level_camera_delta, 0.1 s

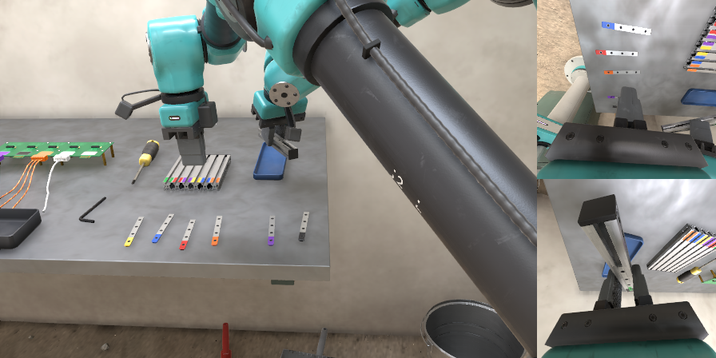R -1 356 972, -16 91 38, -92 0 -40, 20. L -139 324 785, 6 100 -1, 20 -1 98, 0. Camera 463, -2 42 91, 100 4 0

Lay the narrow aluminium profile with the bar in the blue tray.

R498504551501527500480
